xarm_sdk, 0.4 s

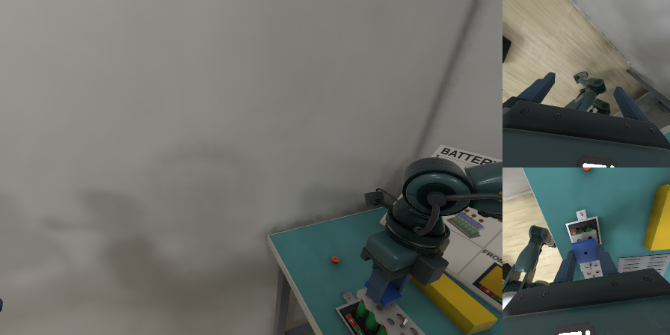R 384 -154 113, 0 0 -100, 53 -85 0, 39. L 141 469 140, 0 0 -100, 87 -50 0, 110. Base. Head 14 25. Camera 119 22 446, 88 22 -42, 24 -97 0
right.set_servo_cartesian([383.7, -153.9, 112.9, -179.9, -0.1, 32.2])
right.set_gripper_position(304)
left.set_servo_cartesian([140.8, 468.6, 140.5, -179.8, 0.0, 60.0])
left.set_gripper_position(850)
base.move(0.0, 0.0, 0.0)
head.move(14.0, 24.8)

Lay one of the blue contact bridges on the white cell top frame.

right.set_servo_cartesian([384.2, -154.0, 102.4, -180.0, -0.1, 32.2])
right.set_gripper_position(236)
base.move(-0.2, 0.0, 0.0)
